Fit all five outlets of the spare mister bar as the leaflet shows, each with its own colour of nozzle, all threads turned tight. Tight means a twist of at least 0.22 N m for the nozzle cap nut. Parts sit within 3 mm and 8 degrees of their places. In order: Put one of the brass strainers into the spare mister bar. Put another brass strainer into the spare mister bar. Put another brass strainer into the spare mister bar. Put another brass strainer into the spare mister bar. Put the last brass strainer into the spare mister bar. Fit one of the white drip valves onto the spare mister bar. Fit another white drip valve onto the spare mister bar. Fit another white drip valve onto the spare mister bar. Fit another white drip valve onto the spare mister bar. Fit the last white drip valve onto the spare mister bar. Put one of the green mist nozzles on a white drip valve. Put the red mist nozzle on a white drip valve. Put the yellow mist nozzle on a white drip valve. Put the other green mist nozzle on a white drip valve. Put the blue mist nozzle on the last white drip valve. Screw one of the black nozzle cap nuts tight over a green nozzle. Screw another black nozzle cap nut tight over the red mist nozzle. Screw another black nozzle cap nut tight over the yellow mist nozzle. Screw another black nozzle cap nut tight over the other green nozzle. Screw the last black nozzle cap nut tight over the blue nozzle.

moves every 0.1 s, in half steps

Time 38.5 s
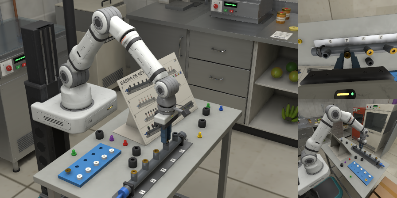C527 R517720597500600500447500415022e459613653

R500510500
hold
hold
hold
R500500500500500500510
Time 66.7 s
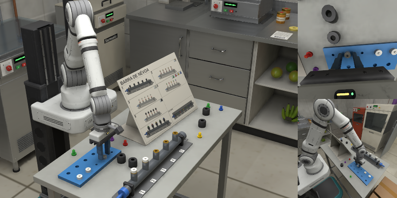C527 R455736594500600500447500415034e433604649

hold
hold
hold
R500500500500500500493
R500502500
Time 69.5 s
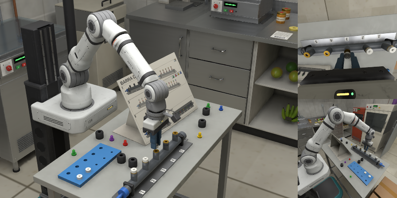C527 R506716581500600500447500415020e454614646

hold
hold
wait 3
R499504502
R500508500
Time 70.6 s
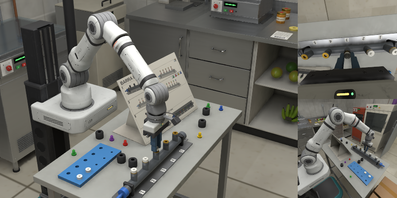C527 R507719581500600500447500415020e455616645

R500508500
hold
hold
R500500500500500500510
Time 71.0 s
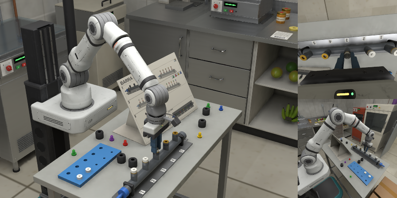C527 R507720581500600500447500415020e455616645

hold
hold
hold
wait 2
R500488500500500500504
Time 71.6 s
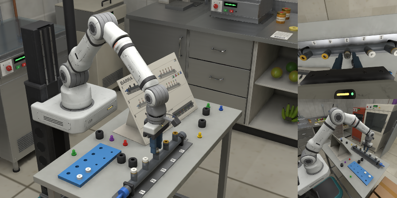C527 R507720581500600500447500415030e455616645

R497474500
R481468498
R463474495
R434490492
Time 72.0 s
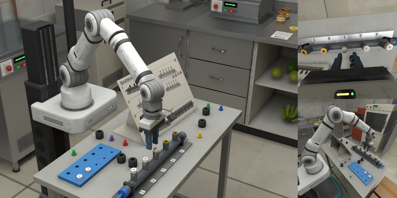C527 R501715580500600500447500415034e452613646

R414508489
R399520487
R398524486
R398524489
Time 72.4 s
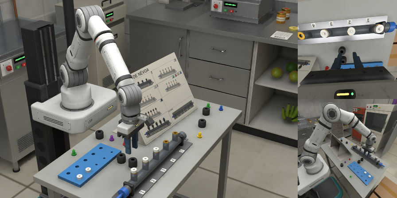C527 R481719577500600500447500415034e443609646

R398524489
R396524487
R398524486
R398524486
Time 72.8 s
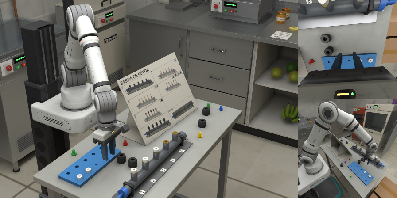C527 R459724575500600500447500415034e434607644

R401524488
R412526490
R431528493
R460528495
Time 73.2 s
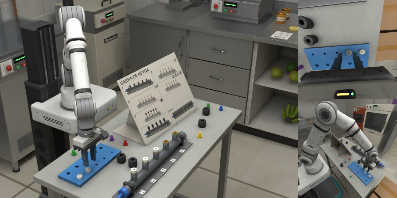C527 R442729573500600500447500415034e427608641

R483522499
R496514499
hold
hold
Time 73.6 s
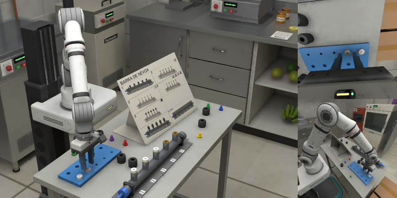C527 R441732573500600500447500415034e426609639

hold
R500512500
R500524500
R500528500
R500520500
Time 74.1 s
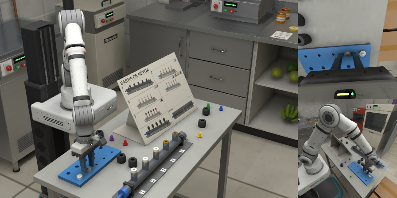C527 R441736573500600500447500415034e427611637

R500510500
hold
R500500500
R500500500500500500493
hold
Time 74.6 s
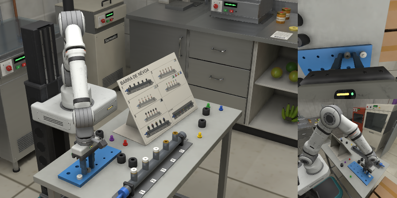C527 R441737573500600500447500415034e427611636

R500500500
hold
hold
hold
R500500500500500500490
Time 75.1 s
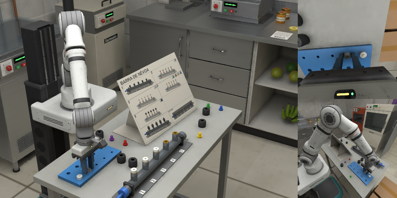C527 R441737573500600500447500415027e427611636

hold
R500500500500500500494
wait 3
R502486501
R507470504
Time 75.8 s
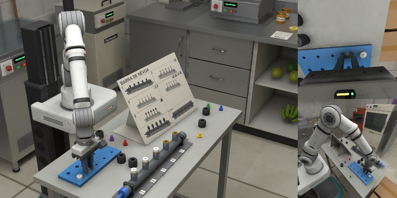C527 R441737573500600500447500415020e427611637

R534458512
R563456521
R590462530
R603468533
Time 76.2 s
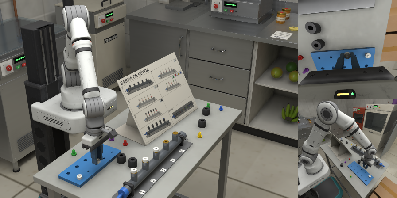C527 R453728577500600500447500415020e431607643

R609472535
R609474535
R607474536
R607472536
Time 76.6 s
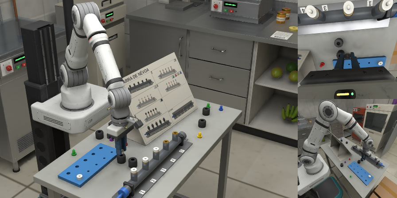C527 R476722584499600500447500415020e440606649

R607472536
R609474535
R609474535
R606476535
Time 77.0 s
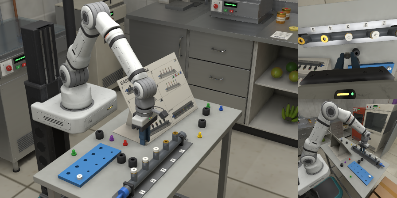C527 R499717591499600500447500415020e449608653

R595480532
R582488526
R553502518
R526514509
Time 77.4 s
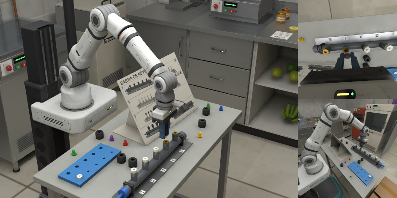C527 R516715597499600500447500415020e457611654

R509514502
hold
hold
R497500500
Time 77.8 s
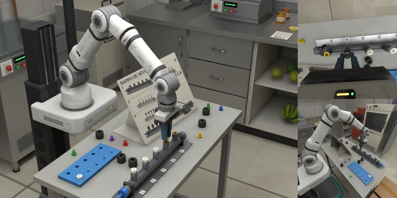C527 R517717597500600500447500415020e458612654

hold
hold
hold
R500502500
R500506500
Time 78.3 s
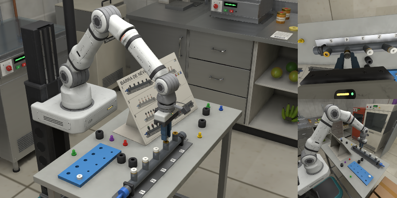C527 R517717597500600500447500415020e458612654

R500510500
R500510500
R500510500
R500512500
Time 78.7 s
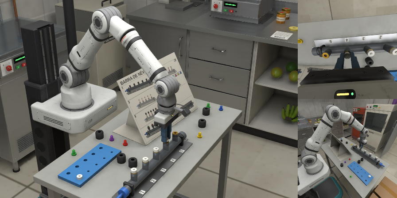C527 R517719597500600500447500415020e459613653

hold
R500504500
hold
hold
R499500502500500500510
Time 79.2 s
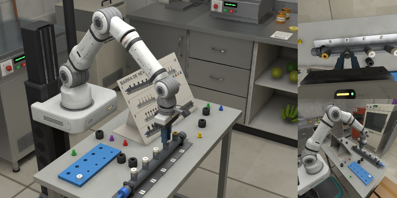C527 R517720597500600500447500415020e459613653

hold
hold
hold
hold
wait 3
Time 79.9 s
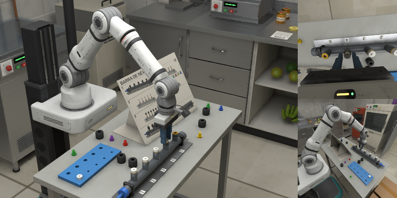C527 R517720597500600500447500415030e459613653

R500484500500500500504
R497470497
R476466488
R451474478
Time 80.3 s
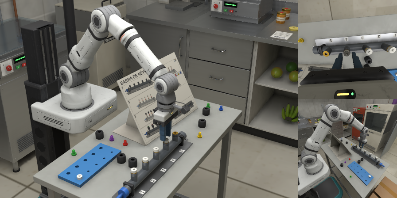C527 R515716596500600500447500415030e457611654

R423494468
R404510460
R395518455
R393518454
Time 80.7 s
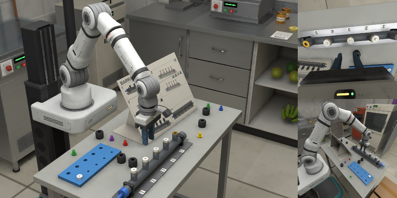C527 R496716588500600501447501415034e448608651

R395520455
R395520455
R395520455
R395520455
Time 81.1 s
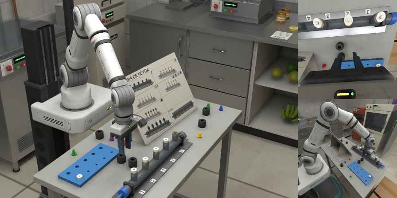C527 R474720579500600500447501415034e439607647

R392520455
R393520454
R395520455
R396520456
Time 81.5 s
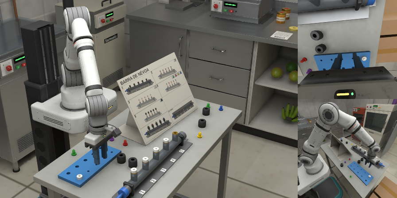C527 R452725570500600500447501415034e430609640

R406522459
R421524467
R451526478
R478524489
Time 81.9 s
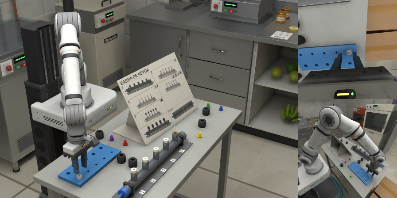C527 R435730563500600500447501415034e423612634

R494516498
hold
R500502500
hold
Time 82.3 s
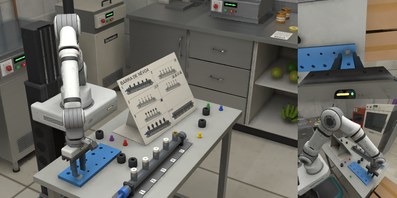C527 R435732562500600500447500415034e423613633

hold
hold
R500512500
R500524500
R500526500
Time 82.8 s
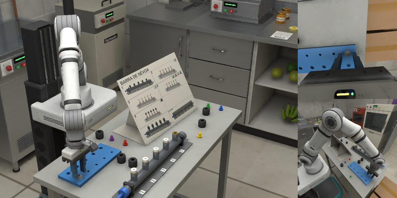C527 R435735562500600500447500415034e423615632

R500518500
R499510502
hold
R500500500
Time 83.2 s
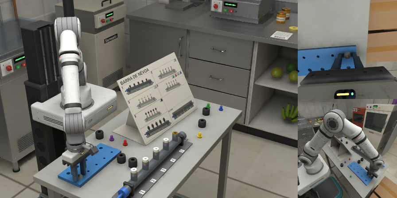C527 R435737562500600500447500415034e424616631

R500500500500500500493
hold
hold
R500500500
R500500500498500499490
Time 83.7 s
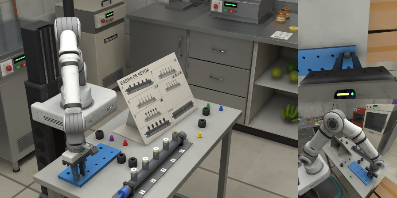C527 R435737562500600500447500415027e424616631

hold
R500500500500500500500
R500500500500500500495
hold
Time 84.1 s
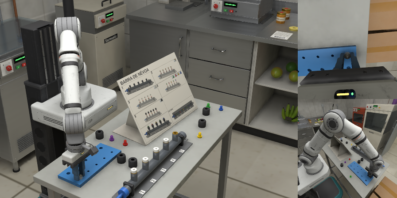C527 R435738562500600500447500415020e423616631

hold
R500486500
R505474504
R524462515
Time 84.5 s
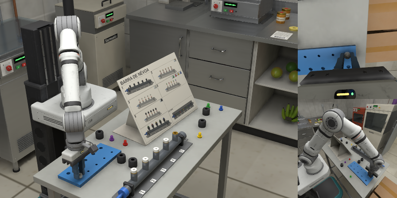C527 R435736562500600499447500415020e423614632

R550462528
R574466540
R587476548
R592480552
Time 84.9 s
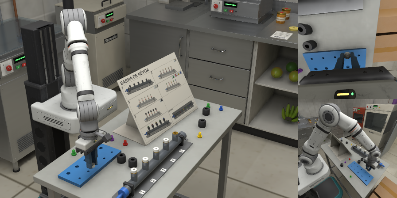C527 R449728570500600499447499415020e429609640

R592480552
R592480552
R593482553
R593482553
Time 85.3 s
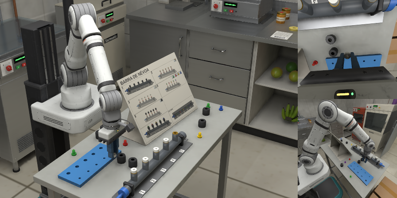C527 R468724581500600499447499415020e437607647

R593480551
R593480551
R592482552
R592482552
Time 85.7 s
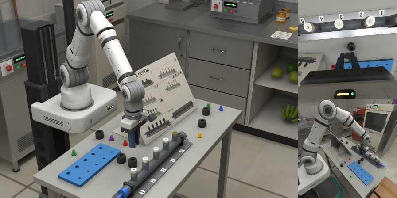C527 R488720591500600499447499415020e444605653

R592482552
R592482552
R592482552
R592480552
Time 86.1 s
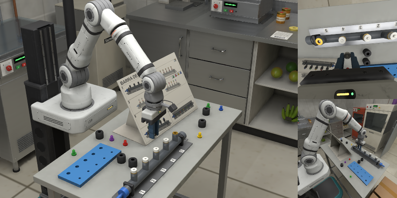C527 R507717602500600500447500415020e452606658

R590482551
R581488546
R568498537
R541508523
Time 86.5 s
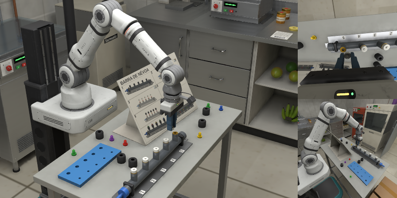C527 R524714612500600500447500415020e460609662

R518514510500500500500
R504514501
hold
hold
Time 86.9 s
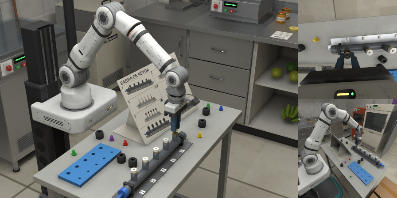C527 R527717613500600500447500415020e462610661

hold
hold
hold
R499502502
R500504500
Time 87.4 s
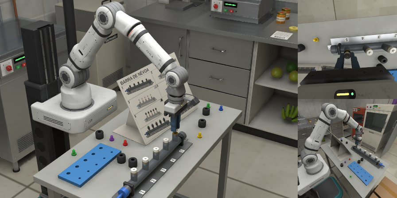C527 R527717613500600500447500415020e462610661

R500508500
R500510500
R499512502
R499512502
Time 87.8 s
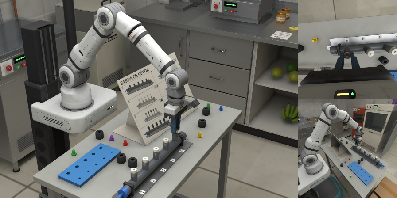C527 R527719613500600500447500415020e463611661

R500510500
R500506500
hold
hold
R500500500500500500510
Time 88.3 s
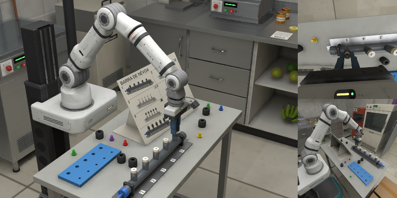C527 R527720613500600500447500415020e463611661

hold
hold
hold
hold
hold
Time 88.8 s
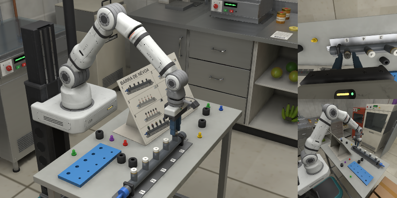C527 R527720613500600500447500415030e463611661

R500486500500500500493
R497474500
R480466499
R457470496
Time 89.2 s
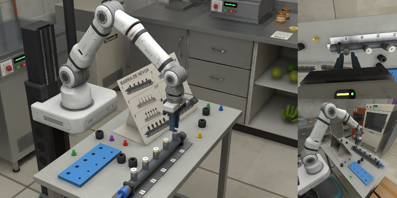C527 R524715613500600500447500415023e461609662

R427486494
R405504492
R393514492
R390516492
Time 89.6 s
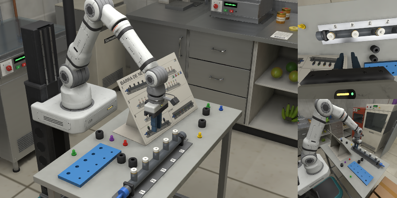C527 R504716611500600500447500415023e450603664

R391518494
R393518492
R391518491
R391516491
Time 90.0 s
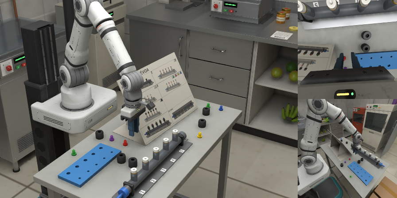C527 R482720610501600500447500415023e440599665

R393516492
R393518492
R390518492502500501500
R390518492
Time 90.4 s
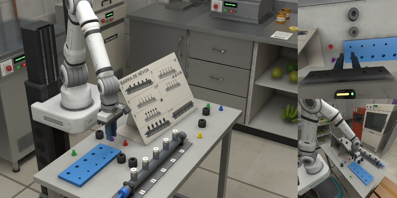C527 R459723608501600500447501415023e431596665

R391516491
R393516492
R391518491
R394518491
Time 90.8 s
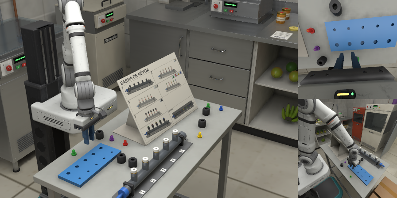C527 R439726607501600500447501415023e422596664

R407520491
R423524493
R451526496
R478522498
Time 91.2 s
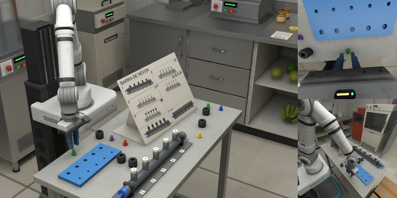C527 R422732606500600500447500415023e417597660

R496514499
hold
R501502498
hold
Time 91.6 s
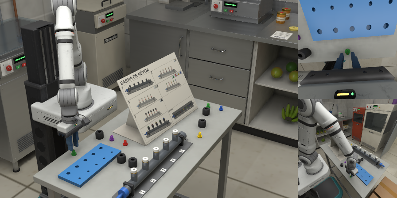C527 R422733606500600500447500415023e417597658

hold
hold
R497512500
R497526500
R500528500
